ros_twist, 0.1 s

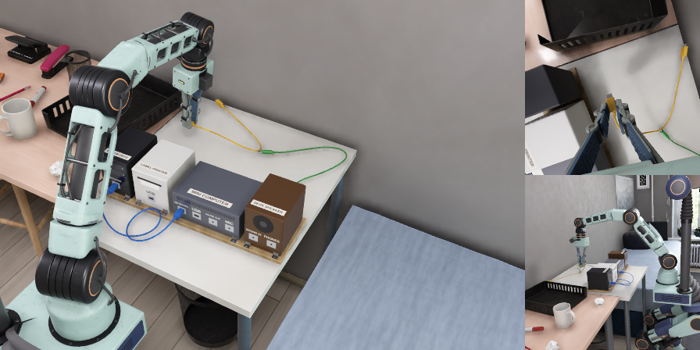R 599 95 889, 3 13 -99, 100 -7 2, 16. Base. Camera -449 -637 1815, 67 32 -66, 46 -89 4

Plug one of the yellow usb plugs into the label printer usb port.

twist: {linear: {x: -0.177, y: -0.074, z: 0.121}, angular: {x: 0.01, y: -0.02, z: -0.76}}
gripper: {position: 0.009}
cmd_vel: {linear: {x: 0.000, y: 0.000}, angular: {z: 0.00}}
